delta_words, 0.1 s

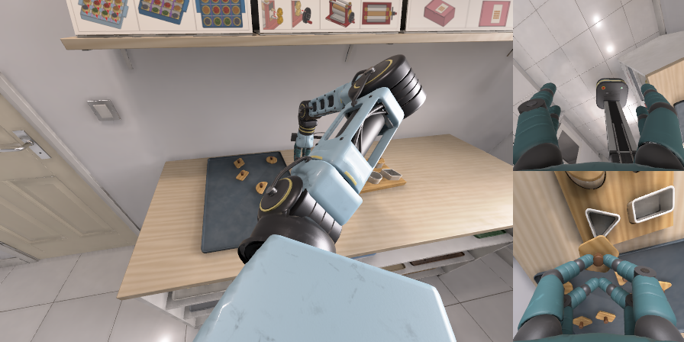R 192 466 595, -1 100 1, -9 1 -100, 10, tips 19 -13 130, 19 13 131, -19 6 129, -19 -6 128. L -528 266 -98, 0 100 0, 34 0 94, 112, tips 19 66 131, 19 -66 131, -19 -66 131, -19 66 131. Base. Head -70 42. Camera 578, 0 67 74, 100 0 0

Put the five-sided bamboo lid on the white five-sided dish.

R right 63 near 28 tipnear 1 cw 11 close 10t500509496i500484493m500491496r500509496 L right 0 tipaway 0 B500500500 E500500
